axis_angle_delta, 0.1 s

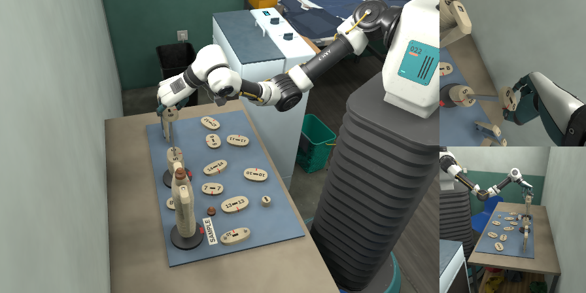R 552 -498 317, -12 -49 -87, 97 -25 0, 28, tips 15 18 124, 15 77 125, 6 45 63, -10 43 56, -22 42 51. Base. Camera 1062 231 979, -52 -52 -68, -71 70 0

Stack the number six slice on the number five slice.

position: 0.0 0.0 -0.3; rotation: 0.37 -0.26 -0.89 1.3; gripper: 1.3; thumb: 0.2 1.5 -0.2; index: 0.1 -1.5 -0.3; middle: 0.0 0.0 0.0; ring: 0.0 -0.1 0.0; little: 0.1 -0.1 0.1
